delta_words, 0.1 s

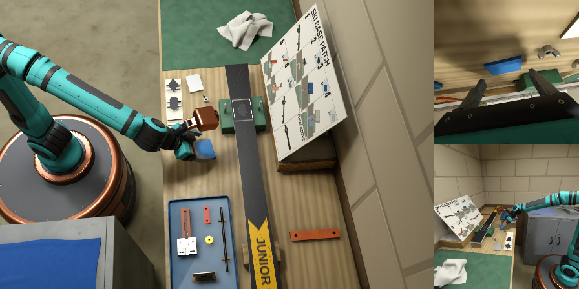R -54 1207 607, 65 73 19, -28 0 96, 92. Base. Camera 1247, 0 89 45, 100 0 0

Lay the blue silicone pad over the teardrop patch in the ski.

R right 1 down 2 tipaway 0 B500500500
